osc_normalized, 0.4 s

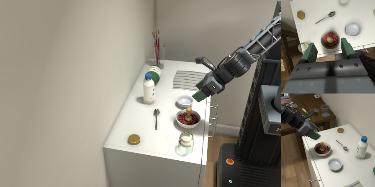R 224 -407 183, -5 -65 -76, -100 9 -1, 70. Camera 1096 -401 790, -78 -23 -58, -25 97 -4

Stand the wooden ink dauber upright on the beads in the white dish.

[0.004, 0.031, 0.219, 0.000, 0.000, 0.000, -0.50]
